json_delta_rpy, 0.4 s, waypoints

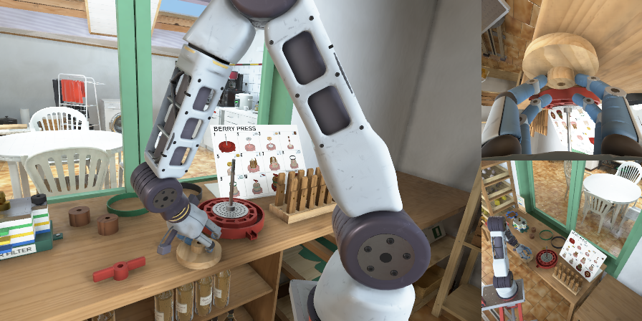R 595 -205 44, -26 -58 -77, 91 -42 0, 41, tips 18 -30 146, 18 28 146, -18 25 147, -18 -25 147. Camera 498 414 437, 2 -96 -28, -100 -4 7

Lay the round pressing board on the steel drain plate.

{"arm": {"position": {"x": -0.8, "y": 0.3, "z": -1.0}, "rotation": {"roll": 0.1, "pitch": 0.2, "yaw": 0.0}, "grip": 0.17, "thumb": {"thumb_x": 0.0, "thumb_y": 5.1, "thumb_z": 0.2}, "index": {"index_x": 0.0, "index_y": -4.2, "index_z": 0.2}, "middle": {"middle_x": 0.0, "middle_y": -10.5, "middle_z": -0.4}, "ring": {"ring_x": 0.0, "ring_y": 10.5, "ring_z": -0.4}}}
